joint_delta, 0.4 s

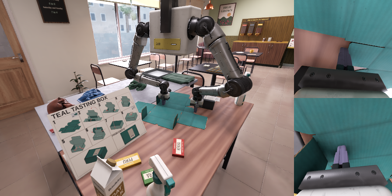R joints 8 26 -108 107 0 -80 95, -10 -65 14, 0 0 -100, -19 98 0, 0. L joints 11 42 -123 110 -12 -69 -51, -65 214 11, 0 1 -100, 19 -98 -1, 0. Torso joints 644. Base. Camera 940 521 613, -69 -57 -44, -63 78 -3

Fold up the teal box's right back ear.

R500499500494500506500501 L502507500542499469491500 B500500500
